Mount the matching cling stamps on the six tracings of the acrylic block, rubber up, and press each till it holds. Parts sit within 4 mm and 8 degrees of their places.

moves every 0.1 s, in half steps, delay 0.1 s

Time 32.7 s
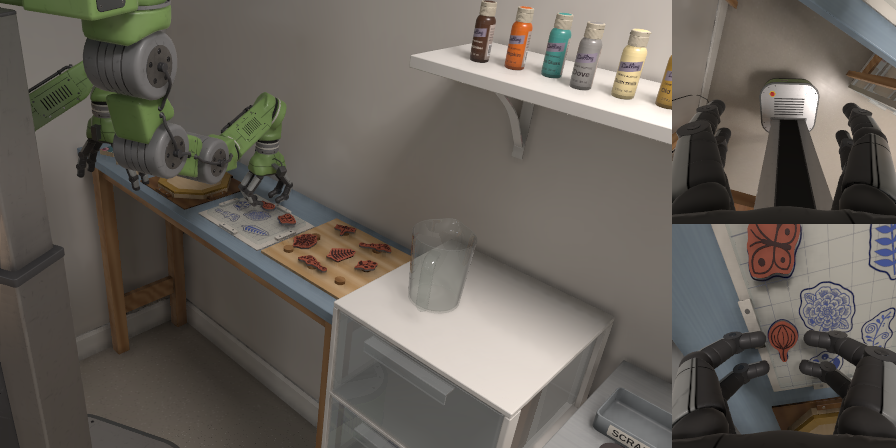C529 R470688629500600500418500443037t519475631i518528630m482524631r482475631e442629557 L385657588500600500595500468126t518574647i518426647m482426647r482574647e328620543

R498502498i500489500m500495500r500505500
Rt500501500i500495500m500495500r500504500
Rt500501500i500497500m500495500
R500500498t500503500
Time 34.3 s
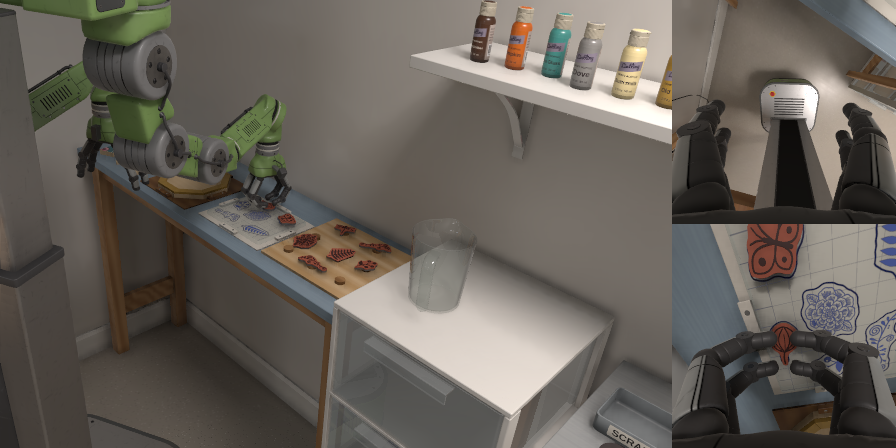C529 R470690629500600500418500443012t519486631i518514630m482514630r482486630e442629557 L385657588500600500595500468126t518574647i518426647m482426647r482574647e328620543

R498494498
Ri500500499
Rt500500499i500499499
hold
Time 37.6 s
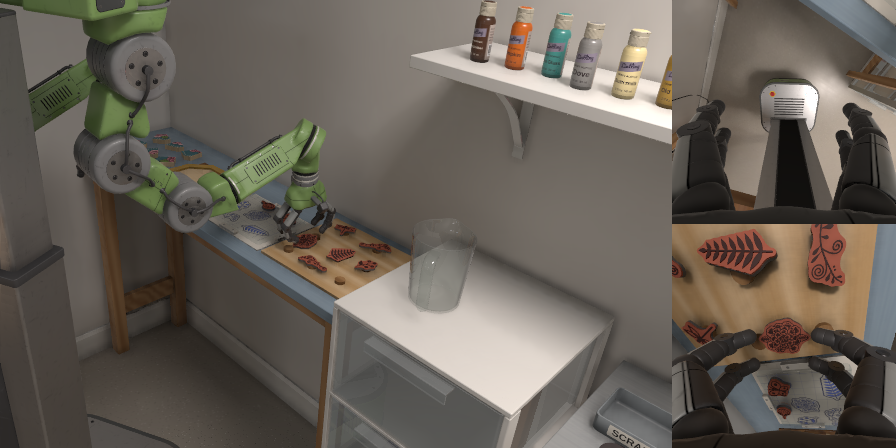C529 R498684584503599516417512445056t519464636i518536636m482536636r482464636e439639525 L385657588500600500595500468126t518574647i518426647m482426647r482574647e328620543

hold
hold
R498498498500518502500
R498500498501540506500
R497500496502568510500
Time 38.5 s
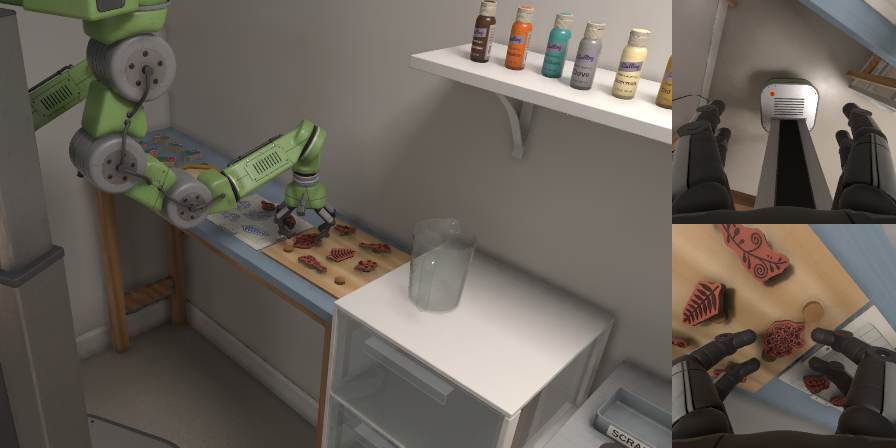C529 R498684583503599515401501514056t519464636i518536636m482536636r482464636e438636525 L385657588500600500595500468126t518574647i518426647m482426647r482574647e328620543

R497500496501556508500
R500498498501532506500
R500498498500514502500
hold
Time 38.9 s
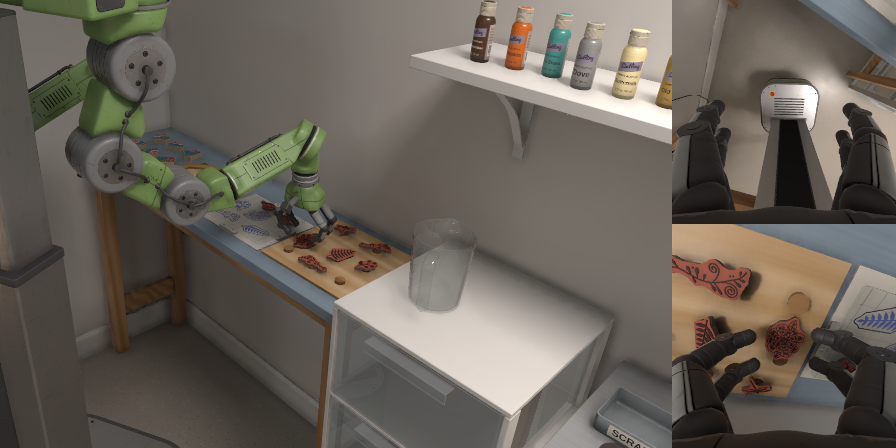C529 R498684583503599515412496547056t519464636i518536636m482536636r482464636e438635525 L385657588500600500595500468126t518574647i518426647m482426647r482574647e328620543

R498500498
R498500498500500500500
hold
hold
R498508500
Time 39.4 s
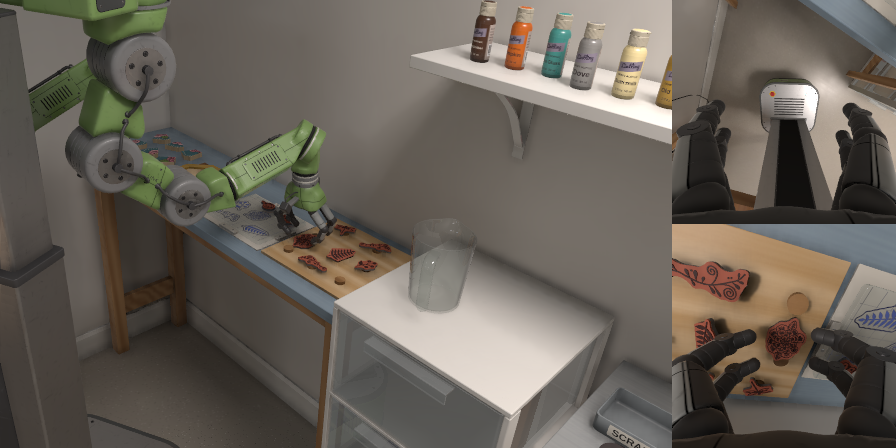C529 R498684583504599515413496548056t519464636i518536636m482536636r482464636e438635525 L385657588500600500595500468126t518574647i518426647m482426647r482574647e328620543

R498518500502500500500
R500522502
R500518502
R498514502
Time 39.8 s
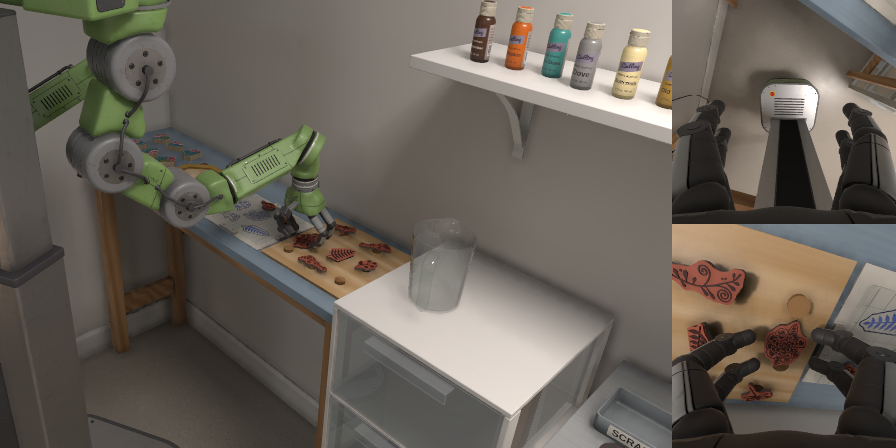C529 R498687583504599515413496548056t519464636i518536636m482536636r482464636e438636524 L385657588500600500595500468126t518574647i518426647m482426647r482574647e328620543

R498510500500502500500
R498506500
R498504498
Rt500499501
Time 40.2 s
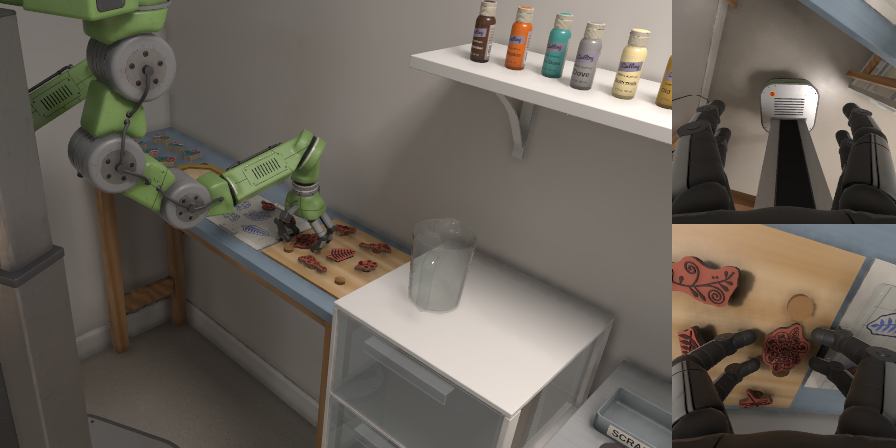C529 R498690584504599515413496549056t519464636i518536636m482536636r482464636e438637525 L385657588500600500595500468126t518574647i518426647m482426647r482574647e328620543

R498502498
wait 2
R498506500t500503496i500496495m500496495r500504495
R498510500t500503499i500497499m500497499r500503499
Rt500505499i500493499m500493499r500507499
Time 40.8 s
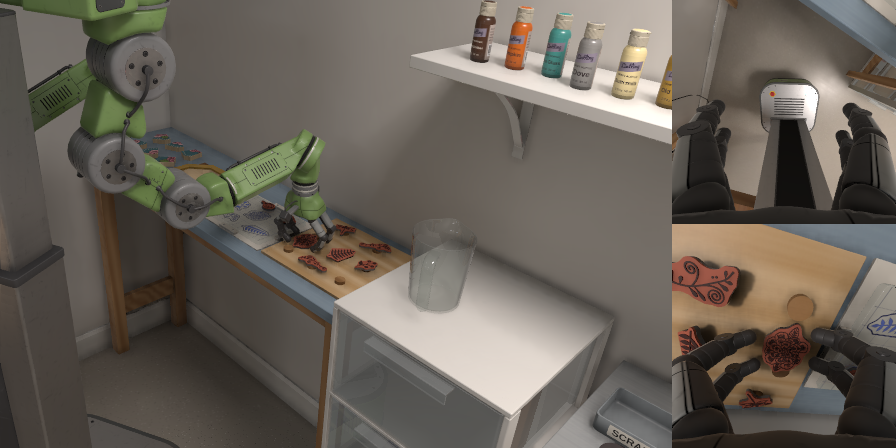C529 R498690584504599515413496549056t519464636i518536636m482536636r482464636e438637525 L385657588500600500595500468126t518574647i518426647m482426647r482574647e328620543

Rt500507499i500491498m500490498r500510498
R498506498i500490497m500490497r500510497
hold
Rt500496499i500505498m500505498r500496498
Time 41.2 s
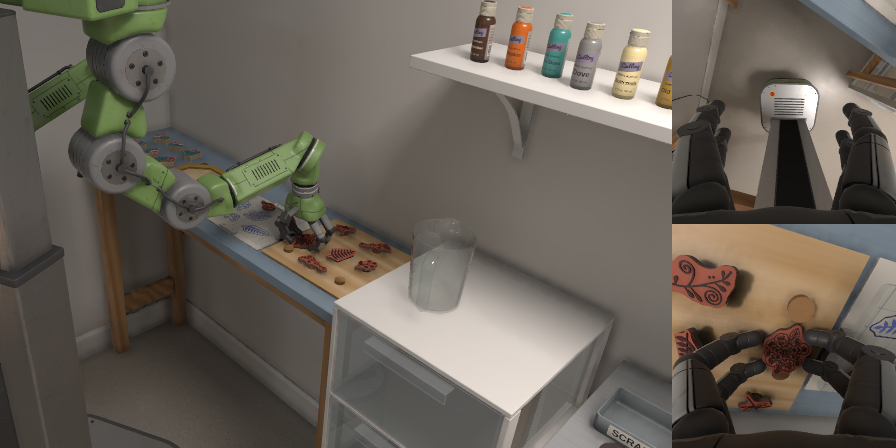C529 R498691584504599515413496549040t519472632i518527633m482528633r482471633e438637525 L385657588500600500595500468126t518574647i518426647m482426647r482574647e328620543

Rt500508499i500498498m500497498r500494501
Rt500506499m500497498r500495501
Rt500505499i500499499m500499499
Rt500500498i500496498m500496498r500503498
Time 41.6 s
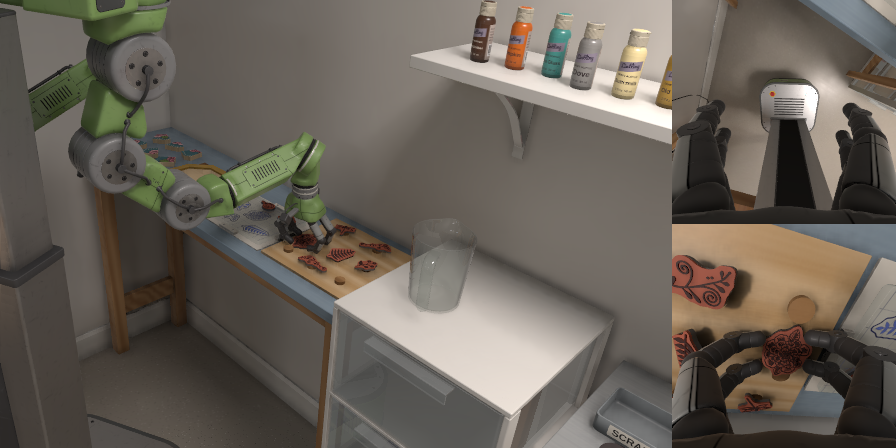C529 R498692584504599515413496549037t519475632i518528631m482528631r482466634e438637525 L385657588500600500595500468126t518574647i518426647m482426647r482574647e328620543

Rt500502498i500492497m500492497r500508497
Rt500505497i500489496m500488496r500512496
R498496500i500491497m500491497
R498490500r500508498
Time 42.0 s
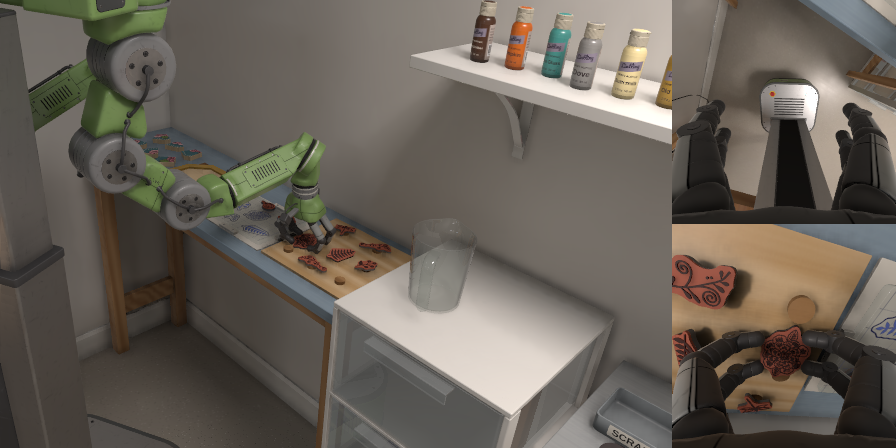C529 R498692584504599515413496549036t519474631i518526630m482526630r482469632e438637525 L385657588500600500595500468126t518574647i518426647m482426647r482574647e328620543

R500484498i500493498
R500478498
R498474498
R498478498
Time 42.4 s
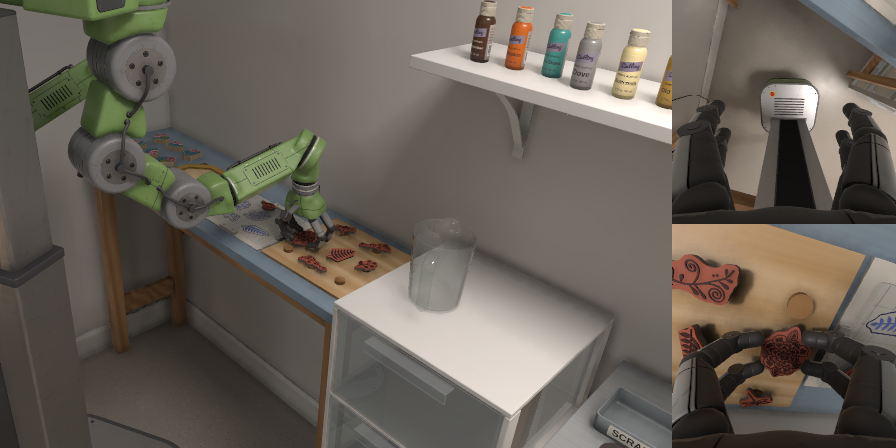C529 R498689584504599515413496549036t519474631i518525630m482526630r482469632e438636525 L385657588500600500595500468126t518574647i518426647m482426647r482574647e328620543

R500482498
hold
hold
R496496501
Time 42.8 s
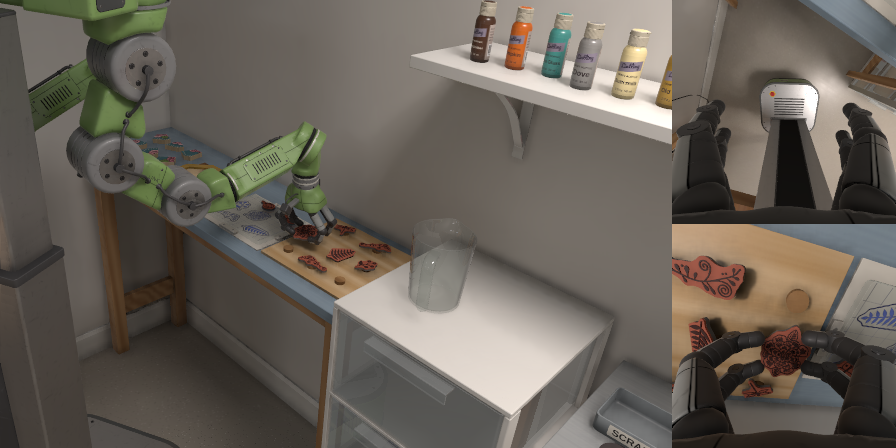C529 R498686584504599515413496549036t519474631i518525630m482526630r482469632e438635525 L385657588500600500595500468126t518574647i518426647m482426647r482574647e328620543

R484488513498506502500
R468482527496516503500
R447482547493530505500
R429486564489540508500
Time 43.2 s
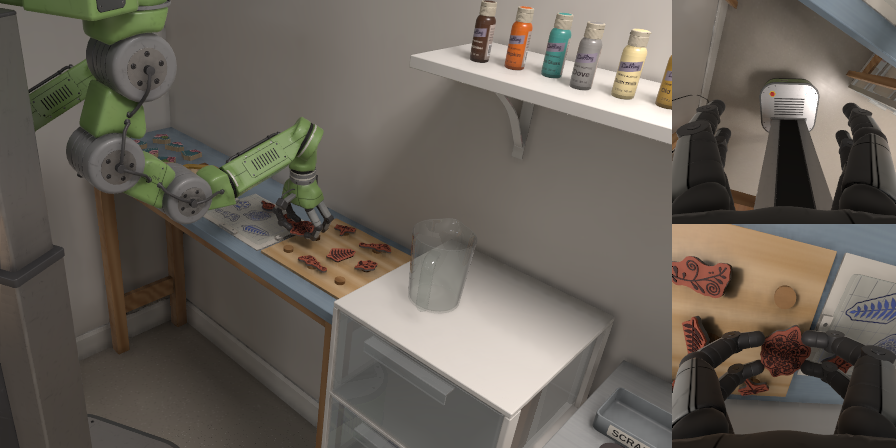C529 R495684587503599514416495554036t519474631i518525630m482526630r482469632e438634526 L385657588500600500595500468126t518574647i518426647m482426647r482574647e328620543

R420492573487546508500
R418500573489546506500
R420508569489546506500
R427514564488544504500
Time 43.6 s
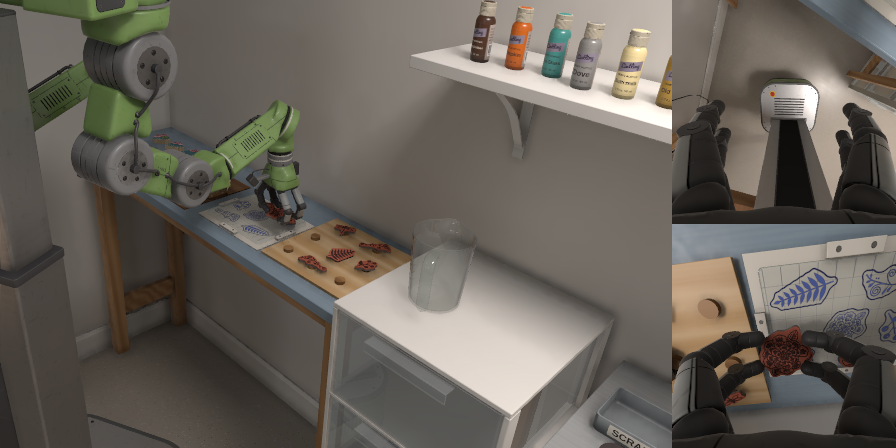C529 R479682601502600504437498578036t519474631i518525630m482526630r482469632e437629534 L385657588500600500595500468126t518574647i518426647m482426647r482574647e328620543

R441516552492534503500e499492545
R457518537494524503500e497498533
R475514520498516502500t500507496m500493498r500509497
R489510508500508500500
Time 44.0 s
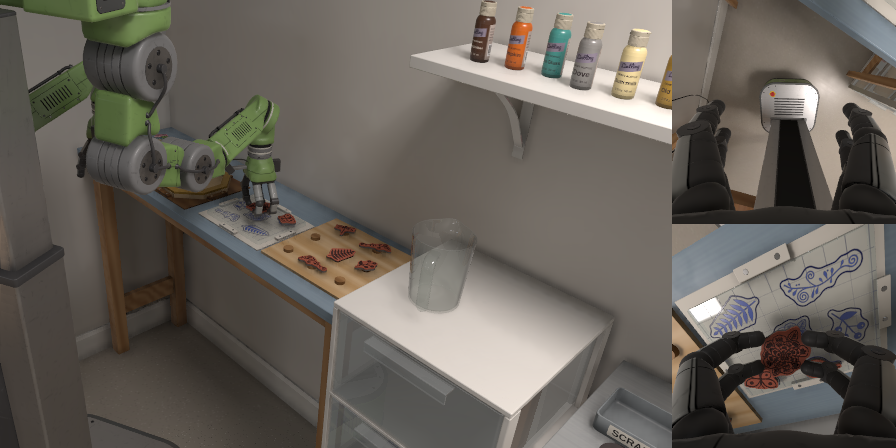C529 R466686612500600496459503591036t519474631i518525630m482526630r482469632e437627543 L385657588500600500595500468126t518574647i518426647m482426647r482574647e328621543

R496504503
R498500500
hold
hold
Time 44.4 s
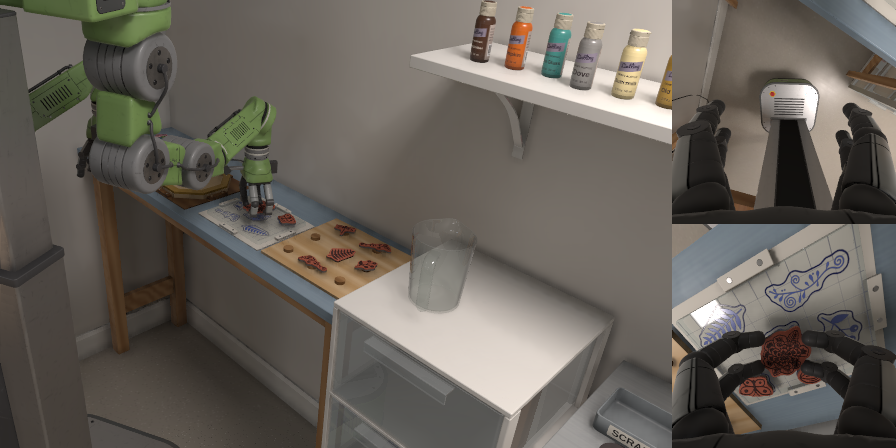C529 R465688614500600496462504593036t519474630i518525630m482526630r482470632e437627545 L385657588500600500595500468126t518574647i518426647m482426647r482574647e328620543

hold
R502506498
R504512499
R502512500502500500500
R500510498
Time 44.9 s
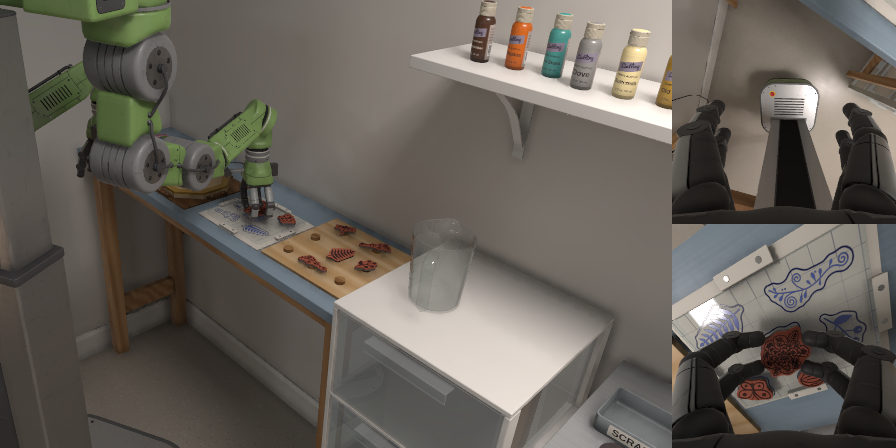C529 R465689614500600496462503592036t519474630i518525630m482526630r482470632e437627545 L385657588500600500595500468126t518574647i518426647m482426647r482574647e328620543

R499508496
R500504498
hold
hold
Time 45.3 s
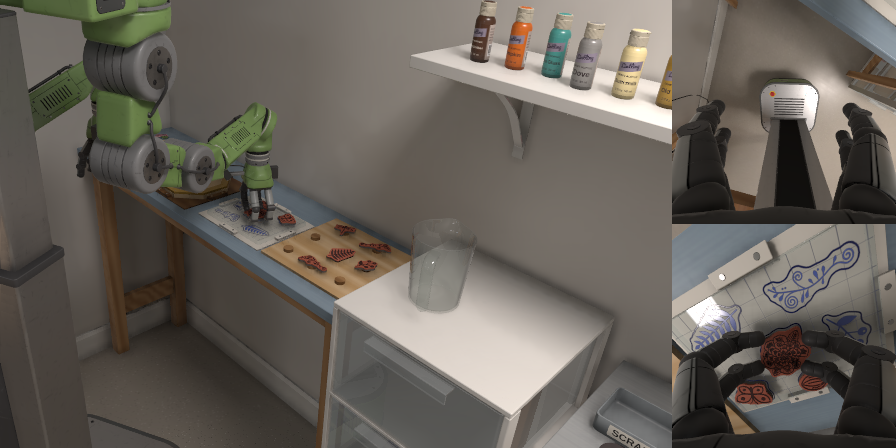C529 R465691614500600497462503592035t519474630i518525630m482526630r482470632e437628544 L385657588500600500595500468126t518574647i518426647m482426647r482574647e328620543

hold
Rt500503499i500496499m500496499r500504499
R498496498t500500501i500499500m500499500r500501500
R500492498t500499500i500501500m500501500r500499500
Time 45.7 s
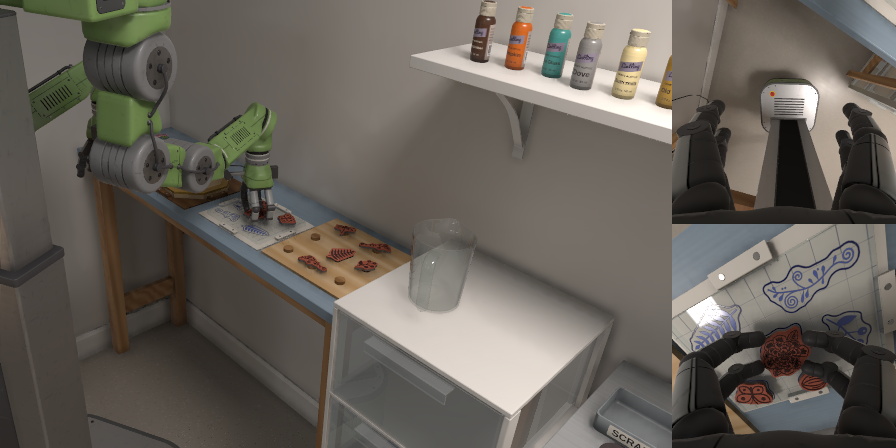C529 R465691614500600497462503592035t519474630i518526630m482527630r482470632e437628544 L385657588500600500595500468126t518574647i518426647m482426647r482574647e328620543

R500488498t500498500i500502500m500501500r500499500
R500486498504500499500t500497500i500503500m500502500r500498500
R499486496506500499500t500497500m500503500r500498501
Ri500503500r500498500
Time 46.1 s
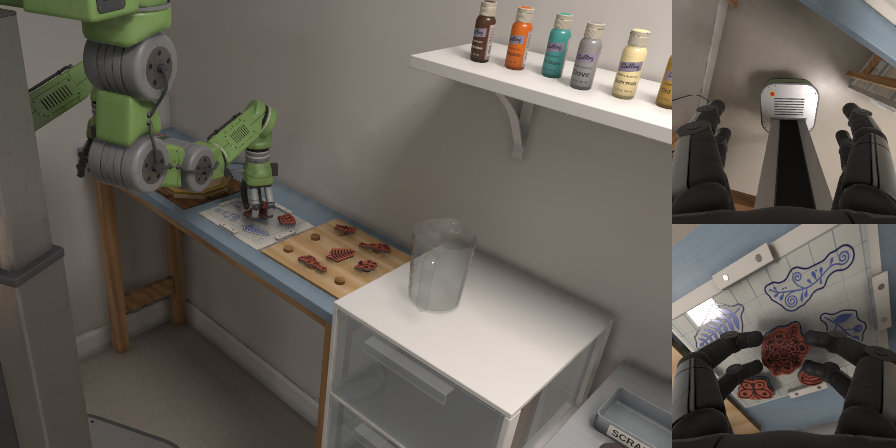C529 R465689614500600499462501593040t519472630i518528631m482528630r482467632e436628544 L385657588500600500595500468126t518574647i518426647m482426647r482574647e328620543

R500498498502500500500t500498500r500501499
Rr500502498
hold
Rt499504500i500497500m500497500r500502499
Rt499506500i500495500m500495500r500507500
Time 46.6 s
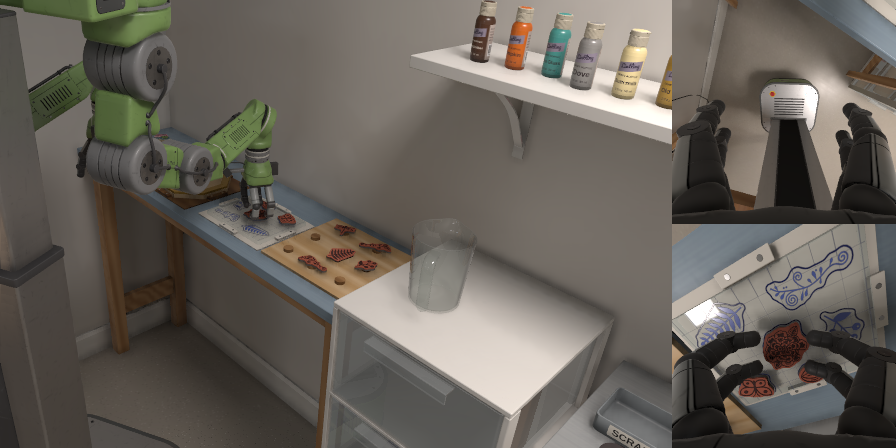C529 R466688614500600500462500593045t519470630i518530631m482530630r482468631e436628542 L385657588500600500595500468126t518574647i518426647m482426647r482574647e328620543

R500500498i500495500r500511500
Rt500503500i500495500m500495500r500505500
R500502500t500502500i500495500m500495500r500505500
Ri500496500m500495500
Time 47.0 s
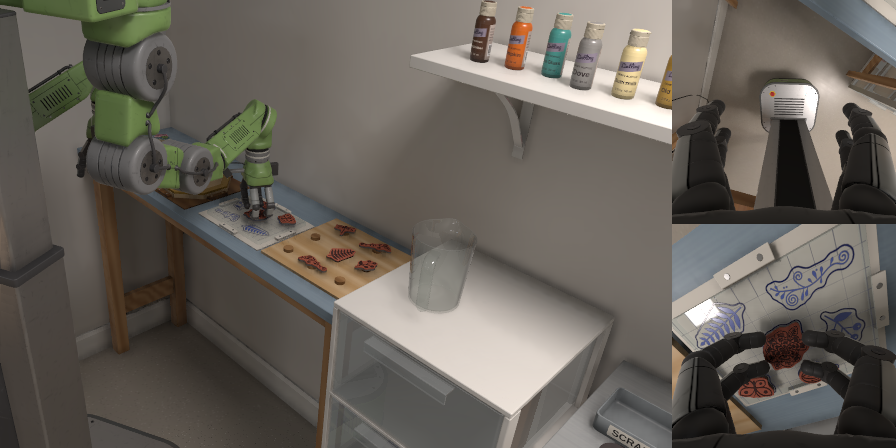C529 R466688614500600500462500593034t518475631i518525631m482525630r482476631e436628542 L385657588500600500595500468126t518574647i518426647m482426647r482574647e328620543

R498500498t500502500i500497500
R498500498t500501500i500499500m500500501
Rt500501499i500496498m500497499r500504498
R500500498t500501500i500499500m500499500r500501500
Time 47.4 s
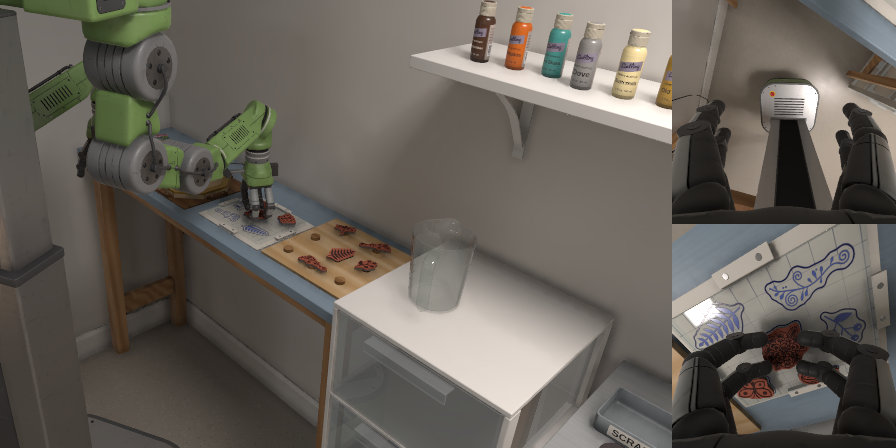C529 R466689614500600500462500593028t518477631i518521631m482521631r482479631e436628542 L385657588500600500595500468126t518574647i518426647m482426647r482574647e328620543

R500500498t500501500i500498500m500497499r500502499
R500504498t500501501i500501501m500501501r500499501
R500506498
R498506498
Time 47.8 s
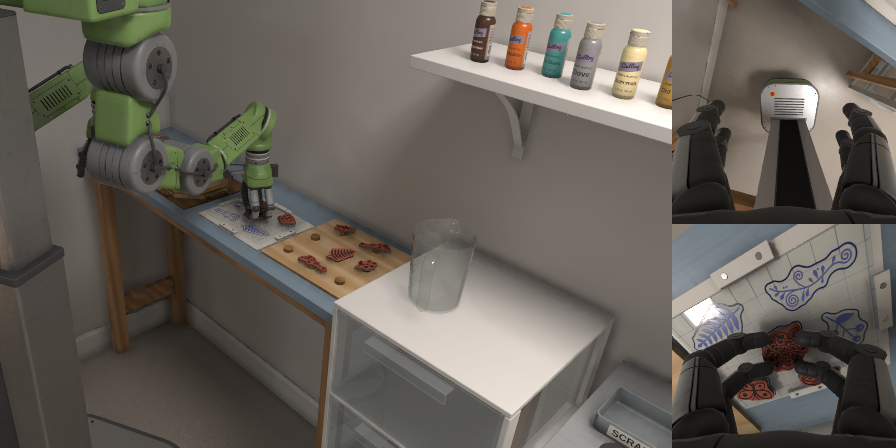C529 R466690614500600500462500593025t518479630i518519630m482519630r482480630e436628542 L385657588500600500595500468126t518574647i518426647m482426647r482574647e328620543

R498506498i500502500
hold
Rt501501500m500502500r500498500
R498504498i500501501
R498500498i500501501r500498501
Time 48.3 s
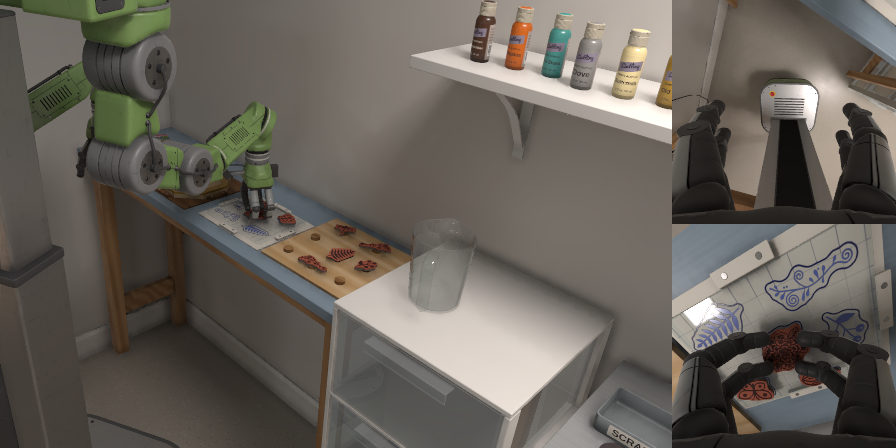C529 R466690614500600500462500592025t519479630i518521630m482520630r482480630e436629543 L385657588500600500595500468126t518574647i518426647m482426647r482574647e328620543

R498496498t500500501m500502501
R498492498m500501501
R500492498
R500494498m500499500
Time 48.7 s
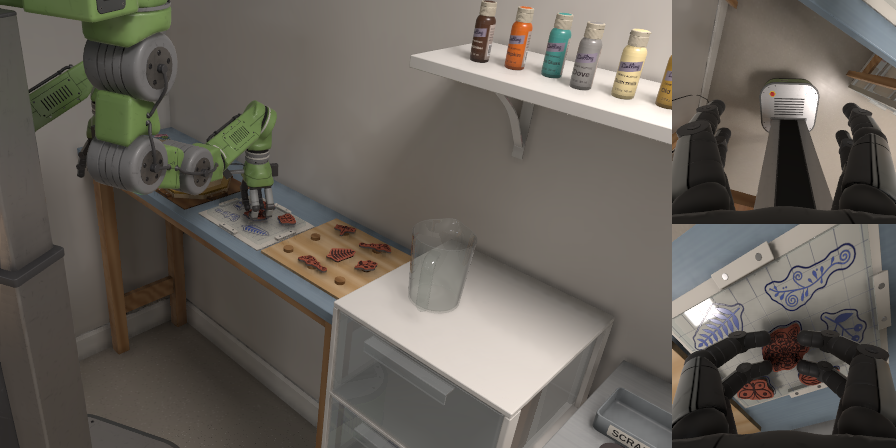C529 R466689614500600500462500592026t519479631i518521631m482522631r482479631e436628542 L385657588500600500595500468126t518574647i518426647m482426647r482574647e328620543

Rr500501500
Ri500499500
R502498498t500497500i500502500m500502500r500498500
R521486491500504500500t500494500i500505500m500505500r500495500
R543474479500508500500m500505500
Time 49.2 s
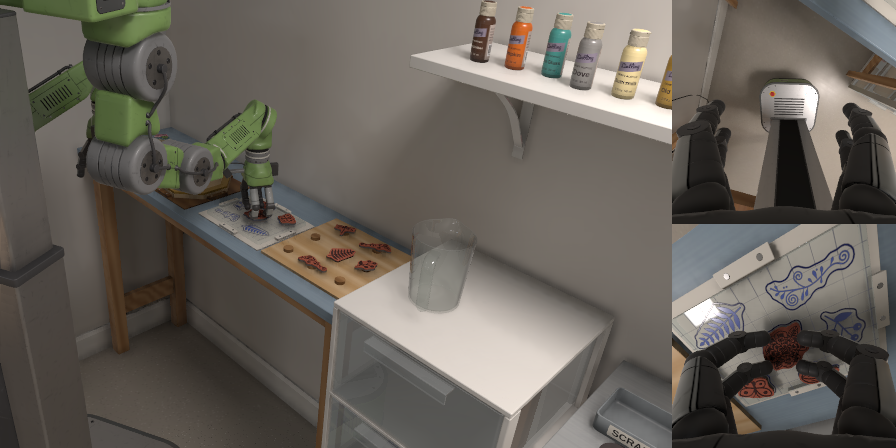C529 R466689614500600500462500593027t519479631i518521631m482521631r482479631e436628542 L385657588500600500595500468126t518574647i518426647m482426647r482574647e328620543

R578470466500514500500
R604470453500518500500
R618474449500520500500
R617480447500520500500
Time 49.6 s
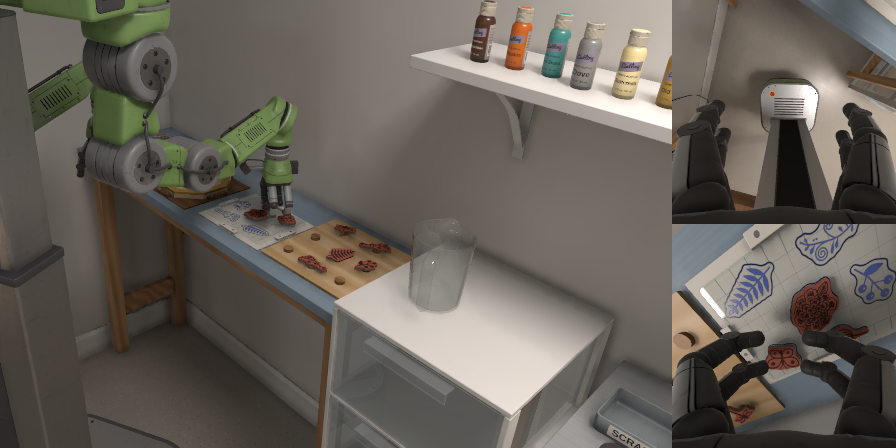C529 R481683607500600500471500596037t519474631i518526631m482526631r482474631e441626541 L385657588500600500595500468126t518574647i518426647m482426647r482574647e328620543

R617486447500520500500
R617488447500522498500
R616492450500522498500
R616494450500520498500
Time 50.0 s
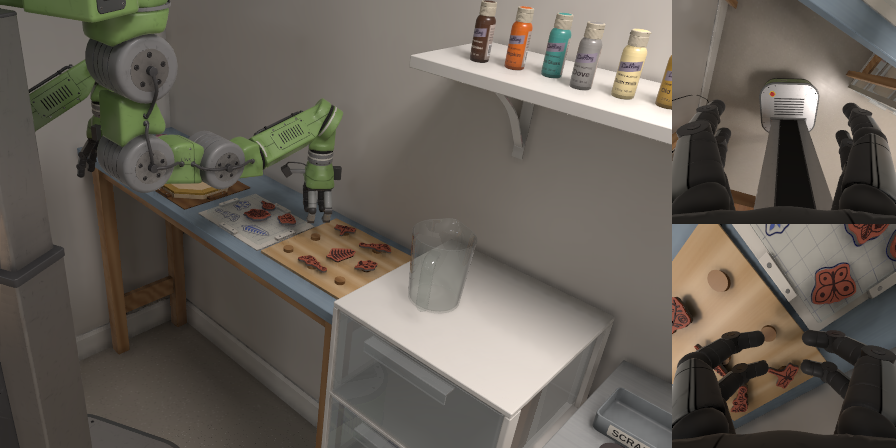C529 R507680596499600500486500599037t519473631i518526631m482526631r482474631e453622542 L385657588500600500595500468126t518574647i518426647m482426647r482574647e328620543

R612500450500518498500
R606504453499518496500
R585508462499516496500
R560510472500512498500
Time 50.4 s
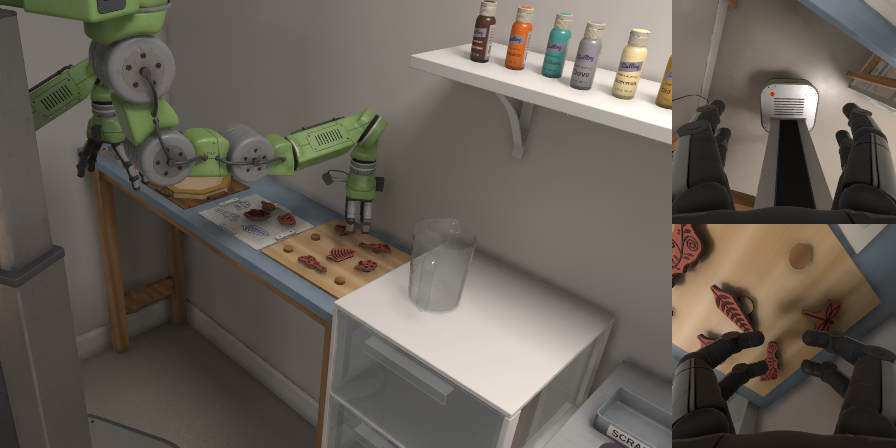C529 R531680586499600500500500600037t519473631i518526631m482526631r482474631e468618543 L385657588500600500595500468126t518574647i518426647m482426647r482574647e328621543

R534512485
R515508494
R504504497500502498500
Re498510498
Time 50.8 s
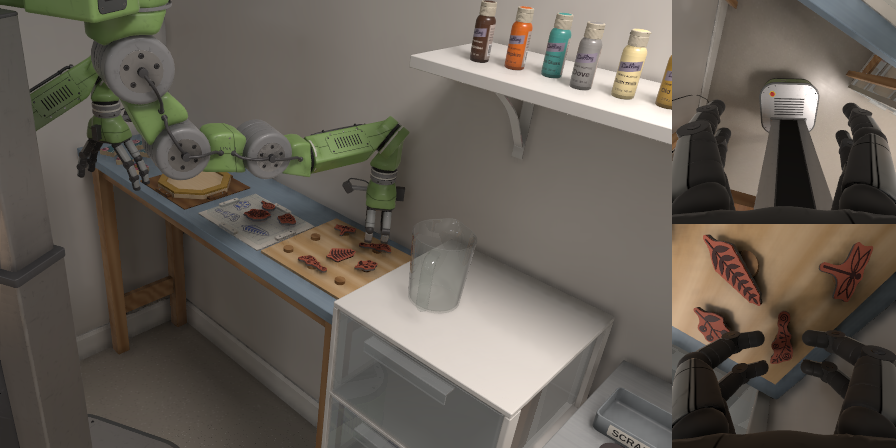C529 R540683582499600500505500600037t519473631i518526631m482526631r482474631e475616543 L385657588500600500595500468126t518574647i518426647m482426647r482574647e328620543

hold
hold
hold
hold
hold
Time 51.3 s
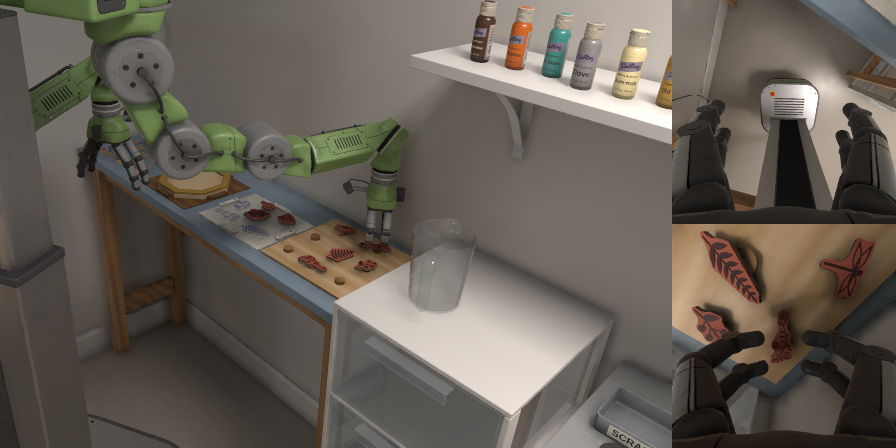C529 R541683582500600500506500600037t519473631i518526631m482526631r482474631e475616543 L385657588500600500595500468126t518574647i518426647m482426647r482574647e328620543

R496496501
hold
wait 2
R500510498
R500520498500498498500
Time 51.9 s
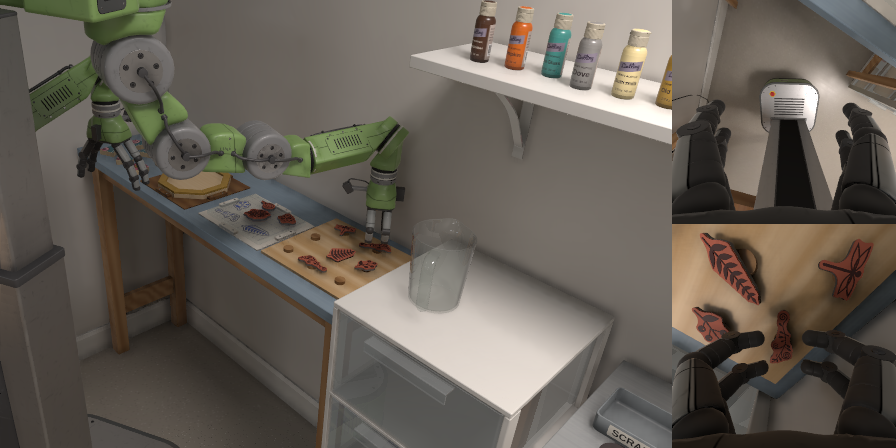C529 R540683583499600500506500600037t519473631i518526631m482526631r482474631e474616543 L385657588500600500595500468126t518574647i518426647m482426647r482574647e328620543

R498524498
R498522500
R498518498
R498510498502500500500
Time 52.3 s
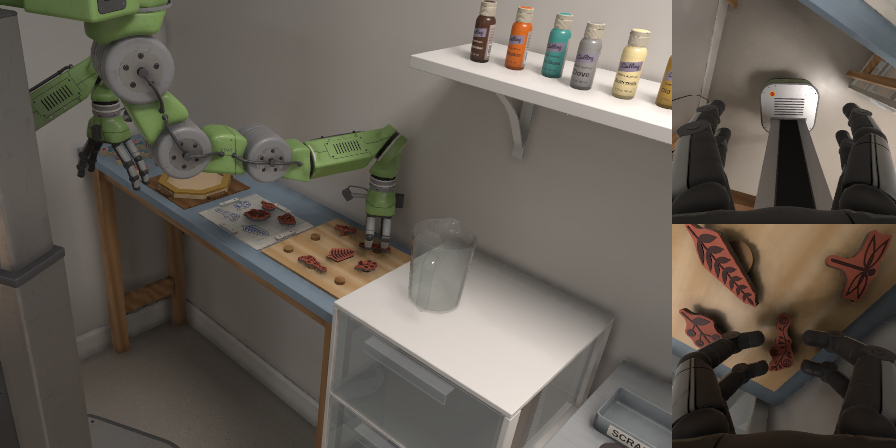C529 R541688582500600499505501600037t519473631i518526631m482526631r482474631e475618543 L385657588500600500595500468126t518574647i518426647m482426647r482574647e328620543

R498506498
R498504498
hold
hold
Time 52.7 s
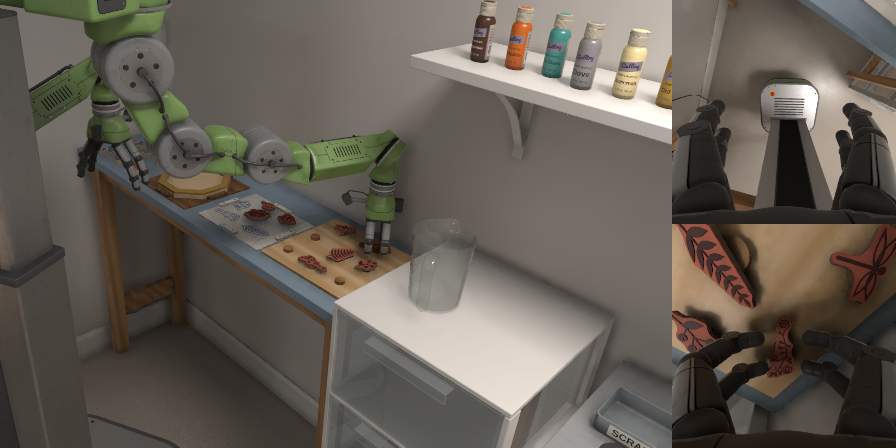C529 R541690582500600500505500600037t519473631i518526631m482526631r482474631e475619543 L385657588500600500595500468126t518574647i518426647m482426647r482574647e328620543

hold
Rt500508500i500495500m500495500r500506500
hold
Ri500495500m500495500
Ri500495500m500495500r500506500
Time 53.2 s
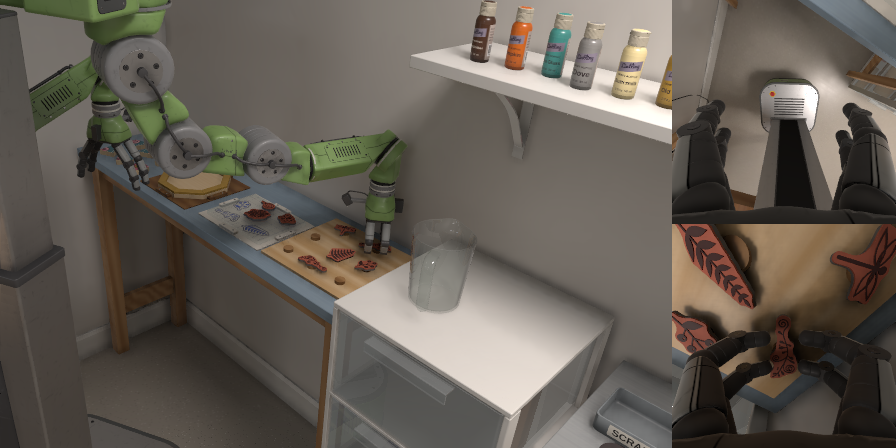C529 R541690582500600500505500600028t519479631i518523631m482523631r482478631e475619543 L385657588500600500595500468126t518574647i518426647m482426647r482574647e328620543

Ri500495500m500499500r500501500
Rt500501499i500495499r500500499
Rt500503500i500495500r500500499
Ri500495500
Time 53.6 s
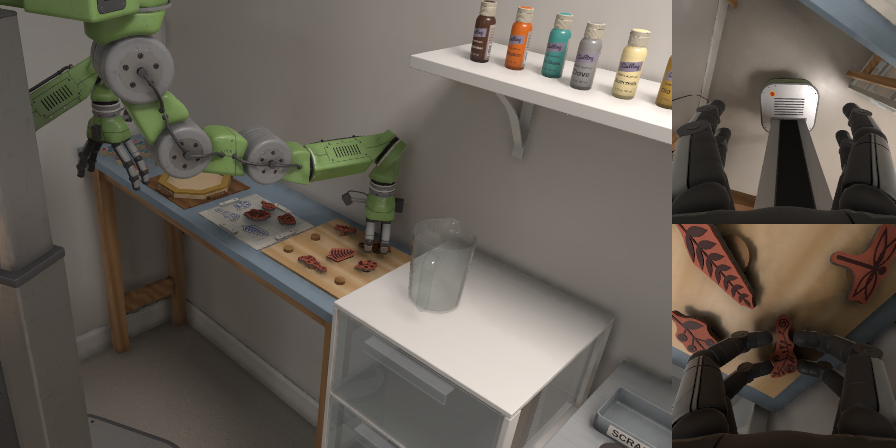C529 R541690582500600500505500600019t519482631i518517630m482522631r482479631e475619543 L385657588500600500595500468126t518574647i518426647m482426647r482574647e328620543

Rt500503500i500495500
Rt500503500i500495500
Rt500503500i500495500
Rt500499499i500498499m500498499r500502499
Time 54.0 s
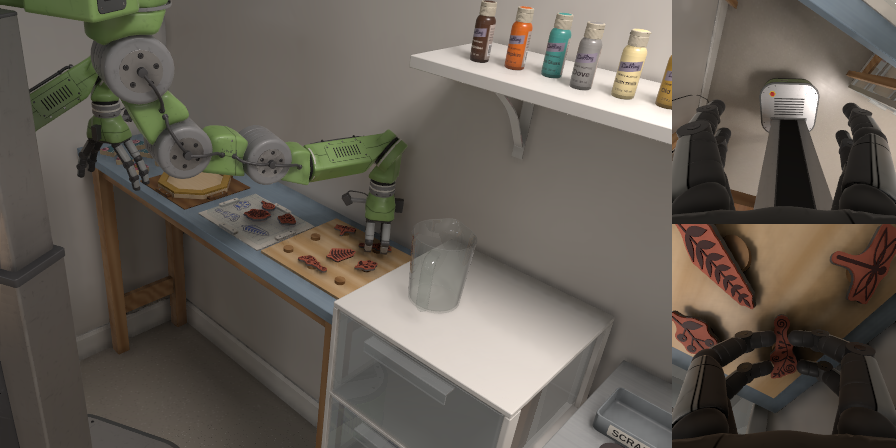C529 R541690582500600500505500600011t519485631i518512631m482521631r482479631e475619543 L385657588500600500595500468126t518574647i518426647m482426647r482574647e328620543

Rt500501497i500495496m500494497r500506497
Rt500504497i500491494m500490496r500510496
R498494500t500505497i500491494r500510496
R498488500
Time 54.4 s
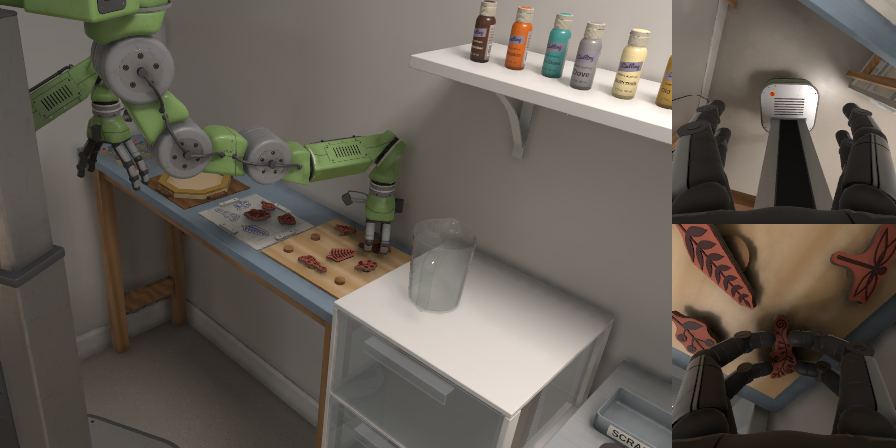C529 R541690582500600500505500600011t519485630i518512631m482519630r482479631e475619543 L385657588500600500595500468126t518574647i518426647m482426647r482574647e328620543

R498482498r500511495
R498474498
R498474498i500490494
R498478498
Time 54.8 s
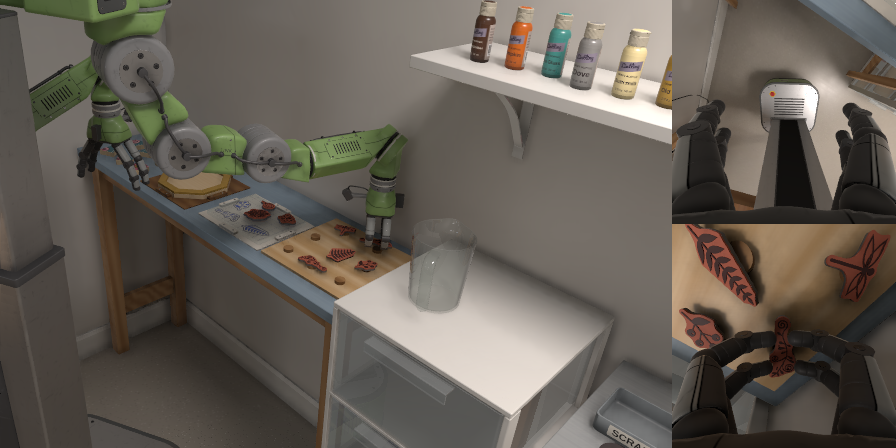C529 R541686583500600500506500600010t519486630i518512631m482519630r482479631e474618543 L385657588500600500595500468126t518574647i518426647m482426647r482574647e328620543

R498486498
hold
hold
hold
R477490506500502500500
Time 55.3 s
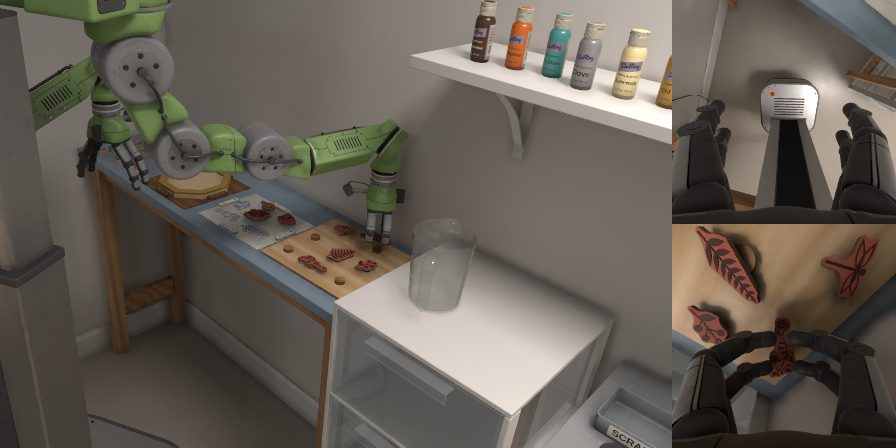C529 R541684582500600500505500600010t519486630i518512631m482519630r482479631e475617543 L385657588500600500595500468126t518574647i518426647m482426647r482574647e328620543

R454484513500508498500
R423482524500512498500e443524495
R400484532500516498500
R386490536502518498500
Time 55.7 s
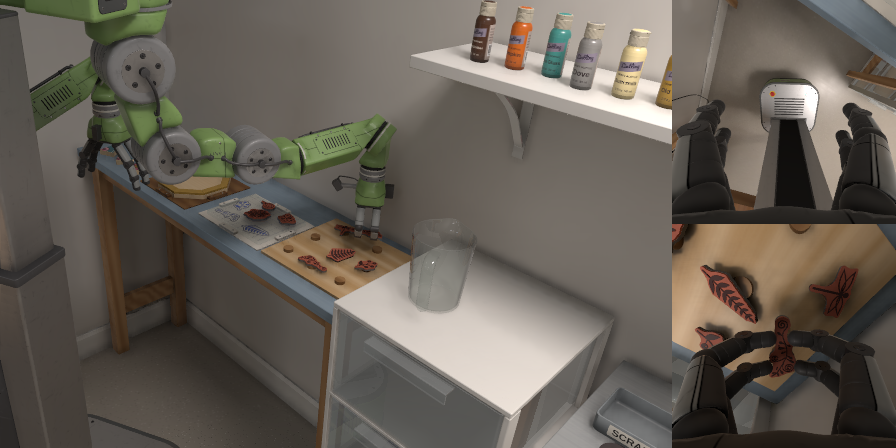C529 R532682585501600500511500599010t519486630i518512631m482519630r482479631e467619542 L385657588500600500595500468126t518574647i518426647m482426647r482574647e328620543

R387494538502520498500
R387496538500520500500
R387498538500520500500t500503499m500493497r500512494
R386502536502518500500
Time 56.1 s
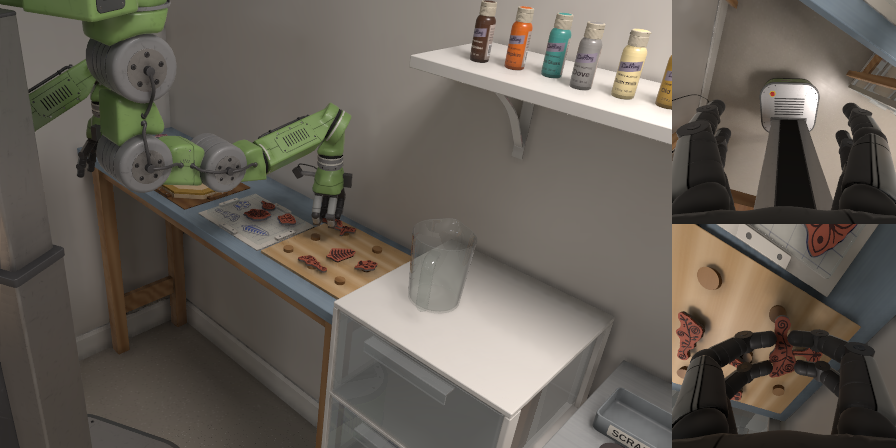C529 R509680593504600501524499597010t519486630i518512631m482519630r482479631e451623539 L385657588500600500595500468126t518574647i518426647m482426647r482574647e328620543

R388504536502518500500
R387504538502520500500e454506491
R387506538502520500500e458506492
R387508538502518500500e463504496
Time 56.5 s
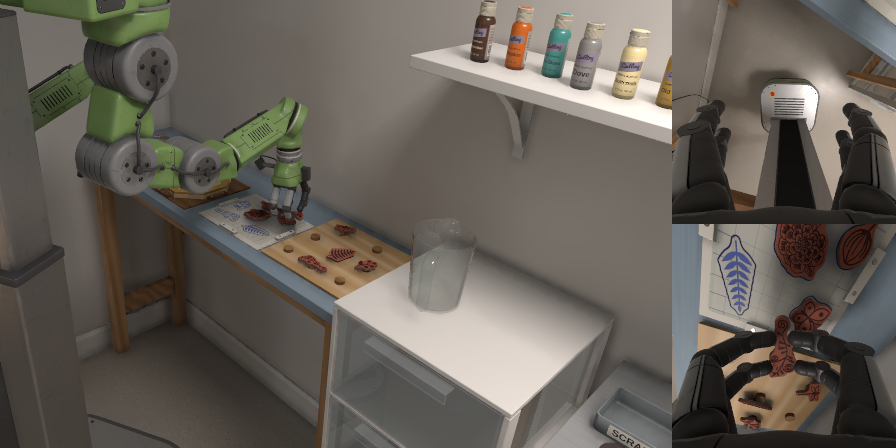C529 R485681601505600501538497593010t519486630i518512631m482519630r482479631e439624536 L385657588500600500595500468126t518574647i518426647m482426647r482574647e328620543

R388510536502518500500
R390512535502518500500
R398514534502518500500
R417516527502514500500
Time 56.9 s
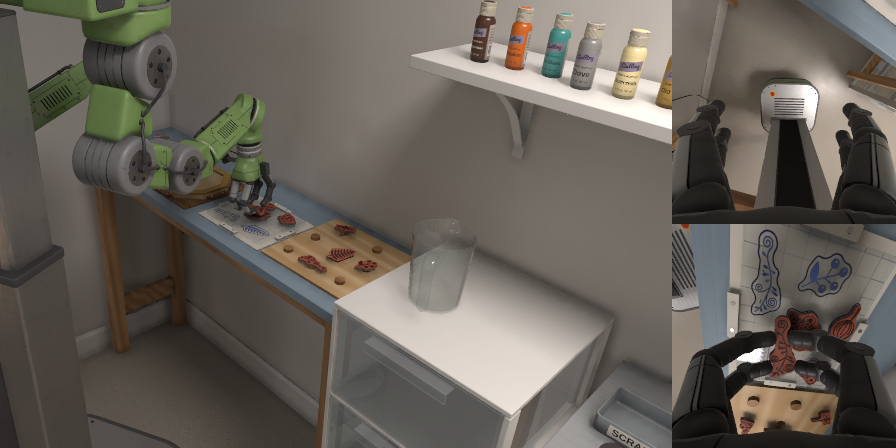C529 R461683609507600501550495586010t519486630i518512631m482519630r482479631e432625535 L385657588500600500595500468126t518574647i518426647m482426647r482574647e328620543

R440516519502510500500
R465512510
R482508503500502502500
hold
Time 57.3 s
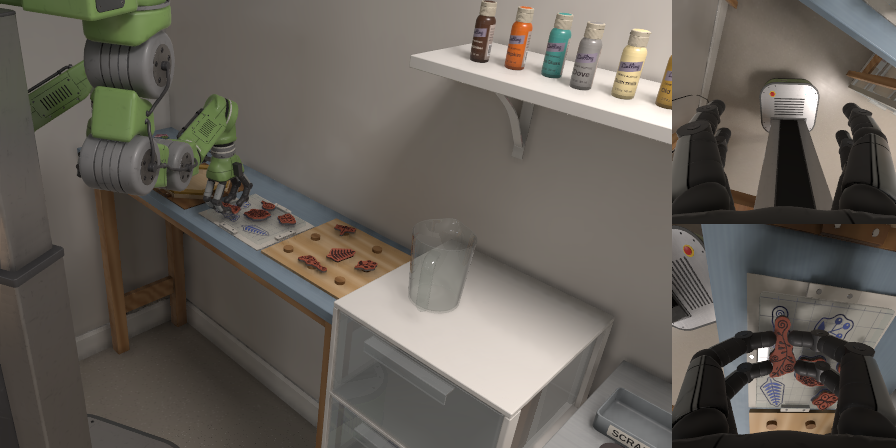C529 R448686613508600501557494582010t519486630i518512631m482519630r482479631e428625537 L385657588500600500595500468126t518574647i518426647m482426647r482574647e328620543

hold
R500498500
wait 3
Ri500489493m500494498
hold
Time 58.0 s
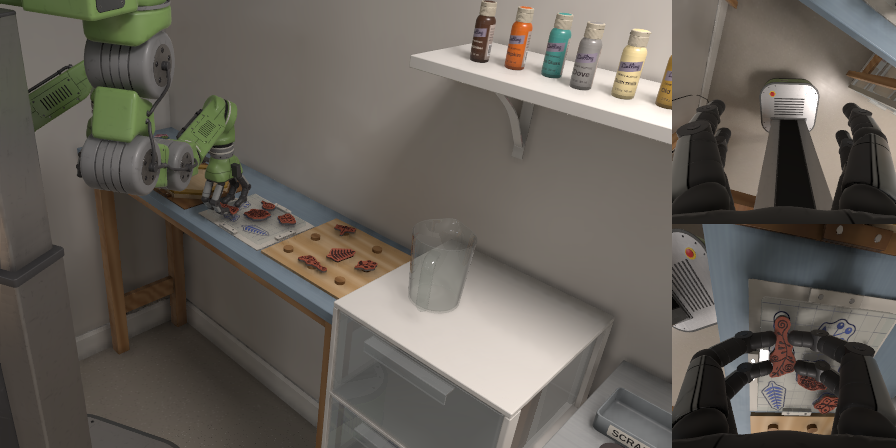C529 R447687614507600501557495582010t519486630i518512631m482519630r482479631e428625537 L385657588500600500595500468126t518574647i518426647m482426647r482574647e328620543

R502500498
hold
hold
R500498498
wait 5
R500506498502502498500
R499512496
